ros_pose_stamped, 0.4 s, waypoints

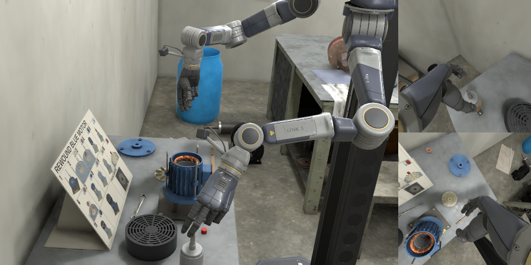R 509 -107 291, -5 56 -82, 12 -82 -57, 43, tips 15 18 125, 24 75 125, 6 76 125, -10 40 66, -22 39 60. L 581 461 229, 35 -17 -92, -45 -89 0, 82, tips 15 2 125, 24 -95 125, 7 -96 126, -10 -40 66, -22 -39 59. Base. Camera 777 1362 898, -19 -88 -43, -98 19 5
right_pose: {position: {x: 0.5086, y: -0.1072, z: 0.2907}, orientation: {x: -0.953, y: -0.064, z: 0.005, w: 0.297}}
right_gripper: {position: 0.0426}
right_thumb: {thumb_x: 0.0149, thumb_y: 0.0178, thumb_z: 0.1246}
right_index: {index_x: 0.0236, index_y: 0.0752, index_z: 0.1252}
right_middle: {middle_x: 0.0063, middle_y: 0.0757, middle_z: 0.1251}
right_ring: {ring_x: -0.0102, ring_y: 0.0405, ring_z: 0.0659}
right_little: {little_x: -0.0215, little_y: 0.0390, little_z: 0.0596}
left_pose: {position: {x: 0.5810, y: 0.4613, z: 0.2293}, orientation: {x: 0.954, y: -0.228, z: 0.191, w: 0.044}}
left_gripper: {position: 0.0819}
left_thumb: {thumb_x: 0.0146, thumb_y: 0.0017, thumb_z: 0.1247}
left_index: {index_x: 0.0239, index_y: -0.0948, index_z: 0.1252}
left_middle: {middle_x: 0.0067, middle_y: -0.0955, middle_z: 0.1255}
left_ring: {ring_x: -0.0100, ring_y: -0.0405, ring_z: 0.0658}
left_little: {little_x: -0.0215, little_y: -0.0393, little_z: 0.0593}
base: {forward: 0.0000, left: 0.0000, turn_left: 0.000}

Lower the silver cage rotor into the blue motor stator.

right_pose: {position: {x: 0.5088, y: -0.1073, z: 0.2897}, orientation: {x: -0.953, y: -0.067, z: 0.006, w: 0.296}}
right_gripper: {position: 0.0428}
right_thumb: {thumb_x: 0.0151, thumb_y: 0.0176, thumb_z: 0.1241}
right_index: {index_x: 0.0240, index_y: 0.0759, index_z: 0.1254}
right_middle: {middle_x: 0.0060, middle_y: 0.0763, middle_z: 0.1250}
right_ring: {ring_x: -0.0103, ring_y: 0.0406, ring_z: 0.0654}
right_little: {little_x: -0.0207, little_y: 0.0391, little_z: 0.0592}
left_pose: {position: {x: 0.5805, y: 0.4621, z: 0.1699}, orientation: {x: 0.954, y: -0.228, z: 0.191, w: 0.044}}
left_gripper: {position: 0.0742}
left_thumb: {thumb_x: 0.0148, thumb_y: -0.0026, thumb_z: 0.1248}
left_index: {index_x: 0.0239, index_y: -0.0908, index_z: 0.1252}
left_middle: {middle_x: 0.0067, middle_y: -0.0915, middle_z: 0.1255}
left_ring: {ring_x: -0.0101, ring_y: -0.0401, ring_z: 0.0652}
left_little: {little_x: -0.0209, little_y: -0.0394, little_z: 0.0586}
